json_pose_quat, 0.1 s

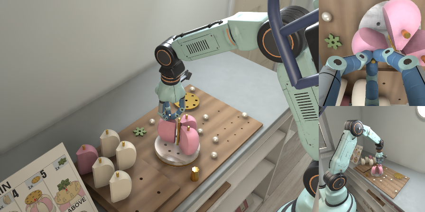R 485 25 149, 1 -4 -100, -88 48 -2, 2, tips 0 -7 147, 9 5 147, -9 5 146. Base. Camera -87 742 970, 50 -58 -65, -75 -67 2
{"arm": {"position": [0.485, 0.025, 0.149], "rotation": [0.006, 0.509, -0.860, 0.018], "gripper": 0.002, "thumb": [0.000, -0.007, 0.147], "index": [0.009, 0.005, 0.147], "middle": [-0.009, 0.005, 0.146]}, "base": [0.000, 0.000, 0.000]}

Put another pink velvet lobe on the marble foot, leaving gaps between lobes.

{"arm": {"gripper": 0.000, "thumb": [0.000, 0.000, 0.143], "index": [0.000, -0.001, 0.141], "middle": [0.000, 0.001, 0.141]}}
